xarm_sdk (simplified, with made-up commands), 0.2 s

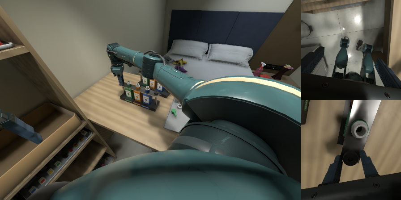R 640 -330 143, -2 1 -100, -74 67 2, 39. L 334 112 331, 0 0 -100, 0 -100 0, 110. Base. Head -45 45. Camera 87 -58 545, 50 -50 -71, -71 -71 0
right.set_servo_cartesian([639.8, -329.9, 143.4, 178.8, 0.0, -132.3])
right.set_gripper_position(298)
left.set_servo_cartesian([334.2, 112.2, 330.6, 179.9, -0.1, 0.0])
left.set_gripper_position(850)
base.move(0.0, 0.0, 0.0)
head.move(-45.1, 44.9)

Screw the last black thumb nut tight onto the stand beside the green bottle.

right.set_servo_cartesian([639.8, -329.8, 143.6, 178.9, 0.5, -104.8])
left.set_servo_cartesian([334.4, 112.1, 330.8, 179.9, -0.1, 0.0])
base.move(0.1, -0.1, 0.0)
head.move(-44.9, 44.9)
